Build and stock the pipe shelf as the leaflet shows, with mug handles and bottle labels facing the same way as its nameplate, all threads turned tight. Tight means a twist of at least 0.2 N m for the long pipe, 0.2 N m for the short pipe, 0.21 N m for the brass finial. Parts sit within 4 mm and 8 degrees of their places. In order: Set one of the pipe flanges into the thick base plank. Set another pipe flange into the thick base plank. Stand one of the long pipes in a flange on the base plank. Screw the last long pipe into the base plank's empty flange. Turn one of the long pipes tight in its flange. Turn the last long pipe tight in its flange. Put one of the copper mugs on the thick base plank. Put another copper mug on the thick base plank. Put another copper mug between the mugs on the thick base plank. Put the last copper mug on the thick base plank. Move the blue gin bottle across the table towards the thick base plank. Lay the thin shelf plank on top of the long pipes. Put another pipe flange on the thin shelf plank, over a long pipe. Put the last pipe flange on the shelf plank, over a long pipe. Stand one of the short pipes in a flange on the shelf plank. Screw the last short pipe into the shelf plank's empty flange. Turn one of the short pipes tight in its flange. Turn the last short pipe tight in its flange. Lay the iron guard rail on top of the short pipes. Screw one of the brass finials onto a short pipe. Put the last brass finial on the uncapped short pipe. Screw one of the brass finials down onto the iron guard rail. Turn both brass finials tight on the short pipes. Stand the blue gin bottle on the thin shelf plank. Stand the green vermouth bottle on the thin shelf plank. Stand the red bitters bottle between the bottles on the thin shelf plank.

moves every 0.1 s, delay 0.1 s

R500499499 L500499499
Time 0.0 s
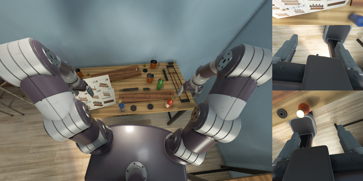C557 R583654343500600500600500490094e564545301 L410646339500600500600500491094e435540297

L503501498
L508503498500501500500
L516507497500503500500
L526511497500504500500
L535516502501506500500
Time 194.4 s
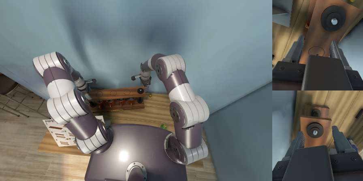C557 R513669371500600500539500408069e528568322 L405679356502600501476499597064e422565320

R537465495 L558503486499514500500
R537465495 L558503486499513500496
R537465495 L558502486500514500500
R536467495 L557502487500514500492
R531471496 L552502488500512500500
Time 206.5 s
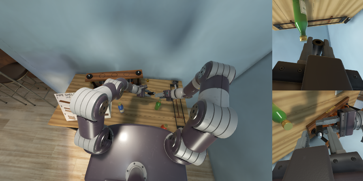C557 R538676353436572528423437488046e567569314 L527692367576564512509471595026e468601320

R491505513500499500500
R488508520500499501500
R484512522
R482515520500499501500
R483514513
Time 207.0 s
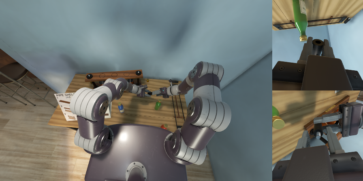C557 R533681362435571526424436488043e564574320 L527692367576564512509471595026e468601320

R487512507
R491508503
R493506501
hold
hold
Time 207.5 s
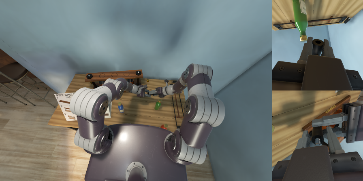C557 R527686366435571526425436487043e560581325 L527692367576564512509471595026e468601320

R499499499
R499500499500500500470
hold
hold
hold
hold
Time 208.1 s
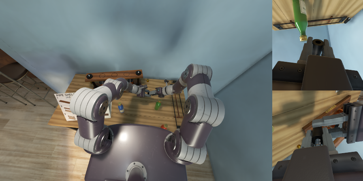C557 R527686366435571526425436487026e560581325 L527692367576564512509471595026e468601320

hold
L499499499500500500520
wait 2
L500499499
L499498499
L497497498
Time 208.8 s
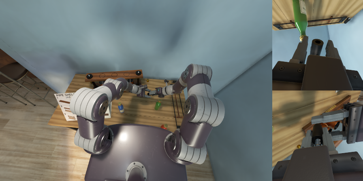C557 R527686366435571526425436487026e560581325 L527692367576564512509471595046e468601320

R501496498 L494495498
R504493497 L491492498
R506489497502497497500 L487488497
R505487498505491493500e500493496 L484486495e492484500
R501487499508484488500 L480484493
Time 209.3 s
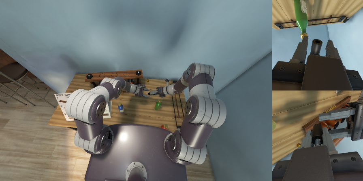C557 R529683365436572525423438483026e561579323 L522688366576564512509471595046e466597319

R496489502512477483500 L477482490
R494489505514473479500 L476483484
R493489506515471479500 L477484479
R493489505513470480500 L479487475
R493489505510468481500 L480487474
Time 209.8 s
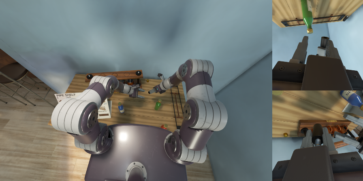C557 R527679367452586518427472438026e553571321 L511681359576563513509470595046e460588314

R493489505508467482500 L480487474
R494489505508467483500 L480487474
R494489505507467483500 L480487473
R493488505505466484500 L481488473
R493488505502466484500 L482488476
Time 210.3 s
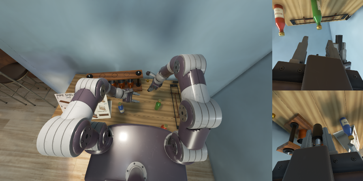C557 R524674370474596509472502404026e543565321 L500674346576563513509470595046e454579304

R494489505500465485500 L484489479
R495490505499467486500 L486491482
R496491504499471488500 L489493485
R497492502500478491500 L493495488
R498494502500486494500 L496496492
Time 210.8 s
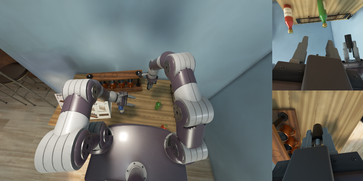C557 R521669373496600500530502405026e535565322 L493670337576563513509470595046e450572298

R499496500500492497500 L498497495
hold
hold
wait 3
R501499499
L501500498
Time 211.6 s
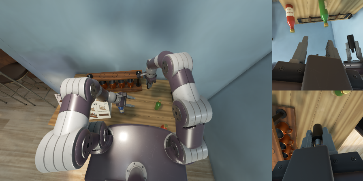C557 R521668374500600500540500408026e533565322 L492669336576564512509471595046e449570298

hold
hold
hold
B503501500
B512504500
L500499500 B525508500
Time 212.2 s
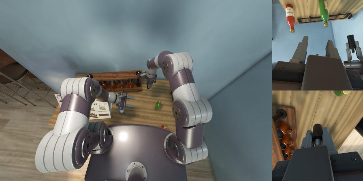C557 R521668374500600501540501408026e533565323 L492669336576564512509471595046e449570298

R500501503 B537513499
B548517499
B555519499
B559520500
B559520500
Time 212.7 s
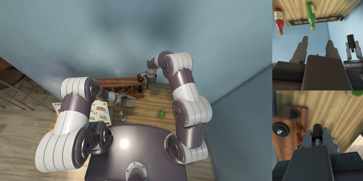C557 R521668374500600500540500408026e534566319 L492669336576564512509471595046e450570295

B556519499
B549517499
B540514500
B528509500
R501497495 B516505500
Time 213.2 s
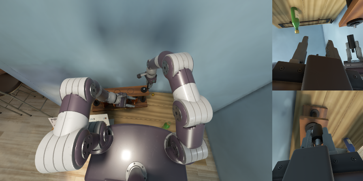C557 R521668373500600500540500408026e534565318 L492669334576563512509471595046e450570294

hold
hold
hold
hold
hold
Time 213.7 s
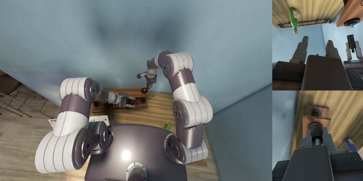C557 R521667374500600501540501408026e532565323 L492669336576564512509470595046e449570299

hold
hold
hold
hold
hold
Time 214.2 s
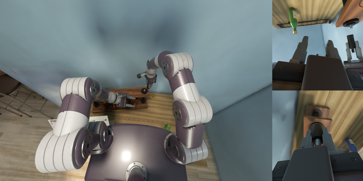C557 R521668374500600500540500408026e533565322 L492669335576564512509471595046e449570298

hold
R498500499
R496501498
R495501497
R495501498
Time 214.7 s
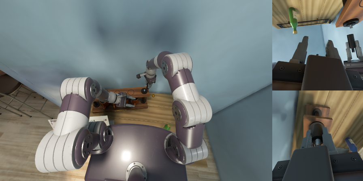C557 R520668373500600500540500408026e532566322 L492669336576564512509471595046e449570298

R495501498
R495502498
R495502498
R495501498
R495501498
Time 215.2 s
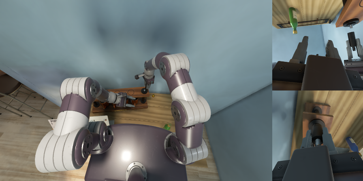C557 R517670373500600500540500408026e531567322 L492669336576564512509471595046e449570298

R495501498
R495501498
R496501498
R497503498500500499500
R498504498
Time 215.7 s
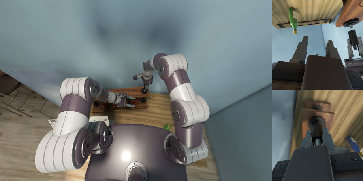C557 R515671373500600500540500408026e529567323 L492669336576564512509471595046e450570298

R498504498
R498504498
R499504498
R500505499
R501505499
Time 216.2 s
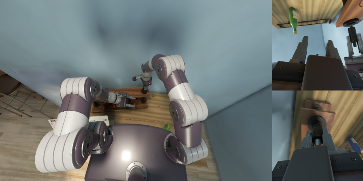C557 R513674372501600500540500408026e528569323 L492669336576564512509471595046e450570298

hold
hold
hold
R501500498500517501500
R501500498500533501500
R501501498501541500500
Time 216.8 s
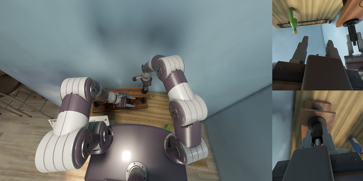C557 R514675372501600500532500405026e528570324 L492669336576563512509471595046e450570298

R501501498501541500500
R501501498501542500500
R501501498501538500512
R501501498501525500500
hold
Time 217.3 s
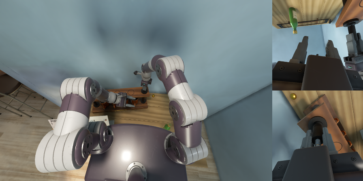C557 R514675372501600500461500408033e528570324 L492669336576564512509471595046e450570298

hold
R500498500
R500494500
R500487499
R501476499
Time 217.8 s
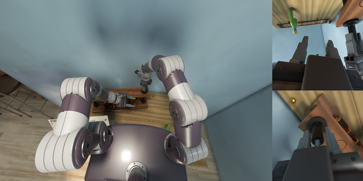C557 R514675372501600500453501412038e528570324 L492669336576564512509471595046e450570298

R503468498
R514469494501499500500
R527476490501498500500
R541486487502497499500
R550495484502496499500
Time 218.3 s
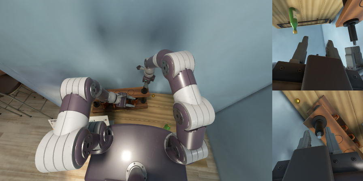C557 R519662371501600502454502411038e532560318 L492669336576563512509471595046e450570298

R553500483502496499500
R553502484502496499503
R553507486503496499500
R552513487503496498500
R550520490502497498500
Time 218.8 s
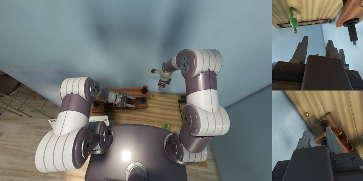C557 R545662364501600507461507408041e545554312 L492669336576563512509471595046e449570298

R548525493502497498500
R545531495502497499500
R544534496502497499500
R542536498502498498503
R542536498502498498507
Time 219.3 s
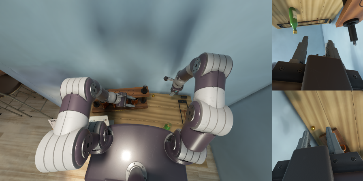C557 R570676361502599511466511406041e559562316 L492669336576564512509471595046e449570298

R541536498502497498500
R542536498503497498500
R542537498
R542537498502498499500
R541536498503497499500
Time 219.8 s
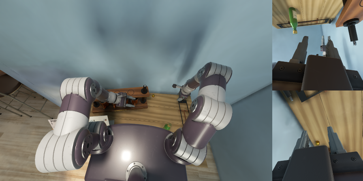C557 R591695361503599514470514405048e575578321 L492669336576564512509471595046e449570298

R541536498503497498500
R541536498502498498500
R539534498502498498500
R534529498502498498500
R527524499502498498500
